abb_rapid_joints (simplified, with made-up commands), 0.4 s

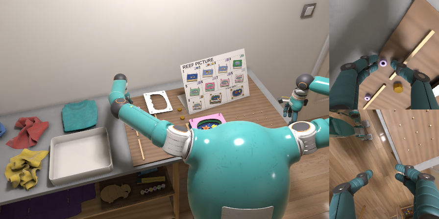R joints 83 105 -63 138 107 -83 62, 295 -316 187, -1 1 -100, 99 -13 -1, 49, tips 0 -34 145, 12 32 146, -12 32 146. L joints 72 70 -70 52 -86 79 -49, 528 542 33, -3 3 -100, 70 -71 -4, 26, tips 0 23 145, 12 -21 147, -12 -21 147. Torso joints 470. Base. Camera -611 252 1174, 71 3 -71, 1 -100 -4
T_ROB_R: MoveAbsJ [83.0,104.9,-63.0,138.3,106.9,-82.7,61.5], v10, fine, tool0;
T_ROB_R: g_MoveTo 48.6;
T_ROB_R: Set_thumb [0.0,-33.7,145.4];
T_ROB_R: Set_index [11.5,32.0,146.5];
T_ROB_R: Set_middle [-11.5,32.1,146.4];
T_ROB_L: MoveAbsJ [72.2,70.4,-70.1,51.6,-85.6,78.8,-48.6], v10, fine, tool0;
T_ROB_L: g_MoveTo 26.2;
T_ROB_L: Set_thumb [0.0,22.7,145.2];
T_ROB_L: Set_index [11.5,-20.6,146.9];
T_ROB_L: Set_middle [-11.5,-20.6,146.8];
Set_torso [469.5];
Set_base [0.0,0.0,0.0];

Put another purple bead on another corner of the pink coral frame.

T_ROB_R: MoveAbsJ [83.1,104.8,-63.0,138.3,106.9,-82.8,61.6], v10, fine, tool0;
T_ROB_R: g_MoveTo 48.8;
T_ROB_R: Set_thumb [0.0,-33.6,145.4];
T_ROB_R: Set_index [11.5,31.4,146.5];
T_ROB_R: Set_middle [-11.5,31.9,146.5];
T_ROB_L: MoveAbsJ [71.9,70.0,-70.1,51.1,-85.6,78.4,-48.9], v20, fine, tool0;
T_ROB_L: g_MoveTo 11.5;
T_ROB_L: Set_thumb [0.0,16.1,145.8];
T_ROB_L: Set_index [11.5,-11.4,146.9];
T_ROB_L: Set_middle [-11.5,-11.4,146.9];
Set_base [0.1,-0.1,0.0];
